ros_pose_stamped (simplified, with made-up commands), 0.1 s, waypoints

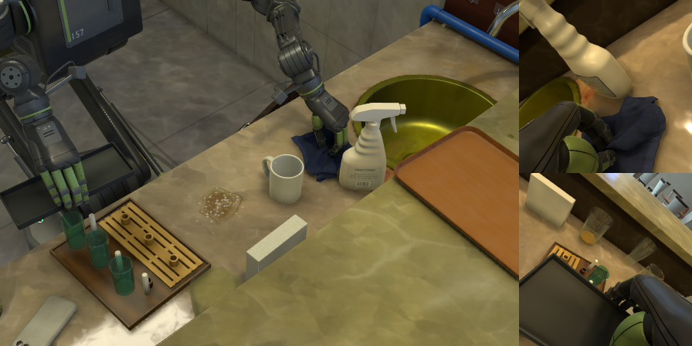R 440 -315 169, -1 0 -100, 99 -16 -1, 94, tips 16 -11 123, 20 98 126, 4 96 126, -13 96 122, -28 93 108. L 619 243 17, 0 0 -100, -98 -22 0, 3, tips 15 -43 124, 23 -64 124, 7 -59 126, -10 -41 57, -22 -41 51. Base. Camera 1336 -747 1153, -48 51 -71, 71 70 2
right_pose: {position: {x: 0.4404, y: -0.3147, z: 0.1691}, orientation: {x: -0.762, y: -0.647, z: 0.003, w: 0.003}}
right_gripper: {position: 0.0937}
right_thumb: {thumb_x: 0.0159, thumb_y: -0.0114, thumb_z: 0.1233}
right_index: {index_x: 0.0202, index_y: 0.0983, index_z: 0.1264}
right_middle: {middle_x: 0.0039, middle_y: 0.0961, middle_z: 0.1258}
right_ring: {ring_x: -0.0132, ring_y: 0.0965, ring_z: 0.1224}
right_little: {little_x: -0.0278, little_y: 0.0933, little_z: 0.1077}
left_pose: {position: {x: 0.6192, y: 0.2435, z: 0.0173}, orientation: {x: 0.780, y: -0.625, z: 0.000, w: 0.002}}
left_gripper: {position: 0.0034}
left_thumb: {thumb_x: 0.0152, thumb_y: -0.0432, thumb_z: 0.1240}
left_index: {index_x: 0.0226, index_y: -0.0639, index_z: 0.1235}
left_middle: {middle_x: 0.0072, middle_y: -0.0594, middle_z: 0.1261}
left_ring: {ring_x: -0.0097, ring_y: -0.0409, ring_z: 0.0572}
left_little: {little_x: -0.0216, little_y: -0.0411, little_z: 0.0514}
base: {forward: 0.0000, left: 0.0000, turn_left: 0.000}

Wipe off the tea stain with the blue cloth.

right_pose: {position: {x: 0.4406, y: -0.3146, z: 0.1695}, orientation: {x: -0.761, y: -0.649, z: 0.002, w: 0.003}}
right_gripper: {position: 0.0785}
right_thumb: {thumb_x: 0.0152, thumb_y: 0.0015, thumb_z: 0.1262}
right_index: {index_x: 0.0208, index_y: 0.0942, index_z: 0.1267}
right_middle: {middle_x: 0.0042, middle_y: 0.0882, middle_z: 0.1259}
right_ring: {ring_x: -0.0131, ring_y: 0.0952, ring_z: 0.1224}
right_little: {little_x: -0.0278, little_y: 0.0934, little_z: 0.1079}
left_pose: {position: {x: 0.6185, y: 0.2438, z: 0.0200}, orientation: {x: 0.781, y: -0.625, z: 0.000, w: 0.002}}
left_gripper: {position: 0.0000}
left_thumb: {thumb_x: 0.0206, thumb_y: -0.0813, thumb_z: 0.1009}
left_index: {index_x: 0.0215, index_y: -0.0523, index_z: 0.1197}
left_middle: {middle_x: 0.0045, middle_y: -0.0360, middle_z: 0.1139}
left_ring: {ring_x: -0.0098, ring_y: -0.0410, ring_z: 0.0569}
left_little: {little_x: -0.0212, little_y: -0.0412, little_z: 0.0518}
base: {forward: -0.0001, left: -0.0004, turn_left: -0.001}
